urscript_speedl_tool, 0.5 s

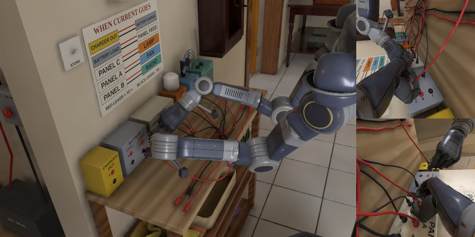R -107 696 1026, -57 77 30, -46 0 -89, 2, tips 17 35 107, 18 57 108, 6 45 62, -10 43 55, -22 42 50. L -147 670 891, -67 63 39, -51 0 -86, 1, tips 18 -35 107, 19 -58 108, 6 -45 62, -11 -44 55, -22 -42 50. Base. Camera 757, -4 52 85, 100 7 0

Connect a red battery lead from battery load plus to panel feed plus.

speedl(in_tool([-0.006, -0.004, 0.008, 0.01, 0.16, 0.01]), a=5) # right
rq_move(255) # right
set_thumb([0.000, 0.000, 0.000]) # right
set_index([0.000, 0.000, 0.000]) # right
set_middle([0.000, 0.000, 0.000]) # right
set_ring([0.000, 0.000, 0.000]) # right
set_little([0.000, 0.000, 0.000]) # right
speedl(in_tool([0.000, -0.001, 0.000, 0.00, 0.00, 0.00]), a=5) # left
rq_move(255) # left
set_thumb([0.000, 0.000, 0.000]) # left
set_index([0.000, 0.000, 0.000]) # left
set_middle([0.000, 0.000, 0.000]) # left
set_ring([0.000, 0.000, 0.000]) # left
set_little([0.000, 0.000, 0.000]) # left
set_base([0.000, 0.000, 0.000])
